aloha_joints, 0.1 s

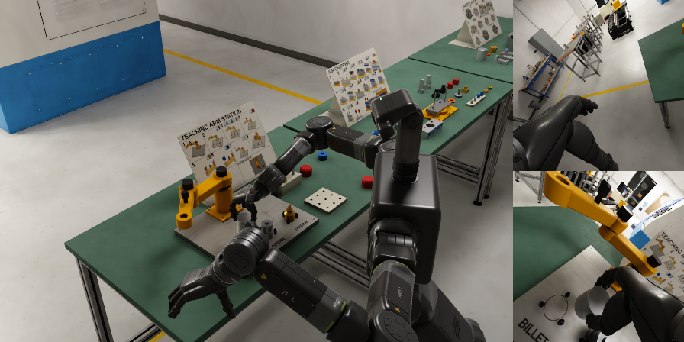R joints 83 42 -92 113 -135 87 -87, 491 -168 125, 0 0 -100, 94 -34 0, 48, tips 15 16 124, 24 79 125, 6 80 125, -10 43 56, -22 42 51. L joints 4 99 25 100 96 -80 14, 402 478 383, 0 0 -100, -100 1 0, 96, tips 15 12 123, 21 -106 124, 4 -106 125, -13 -107 122, -28 -104 102. Torso joints 322. Base. Camera 83 1227 1234, 21 -82 -53, -97 -23 -3
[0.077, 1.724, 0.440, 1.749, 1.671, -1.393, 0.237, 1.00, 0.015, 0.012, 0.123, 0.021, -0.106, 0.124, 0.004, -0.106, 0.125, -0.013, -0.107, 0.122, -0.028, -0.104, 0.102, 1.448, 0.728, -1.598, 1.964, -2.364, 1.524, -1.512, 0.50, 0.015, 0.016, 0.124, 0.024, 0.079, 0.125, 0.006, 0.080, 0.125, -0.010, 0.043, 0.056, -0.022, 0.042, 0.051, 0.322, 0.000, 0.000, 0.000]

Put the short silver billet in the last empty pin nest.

[0.078, 1.723, 0.440, 1.750, 1.671, -1.394, 0.238, 1.00, 0.015, 0.012, 0.123, 0.021, -0.106, 0.124, 0.004, -0.106, 0.125, -0.013, -0.107, 0.122, -0.028, -0.104, 0.102, 1.420, 0.617, -1.612, 1.923, -2.396, 1.560, -1.445, 0.35, 0.017, 0.045, 0.117, 0.022, 0.064, 0.123, 0.006, 0.065, 0.121, -0.010, 0.043, 0.056, -0.021, 0.042, 0.051, 0.322, 0.000, 0.000, 0.000]
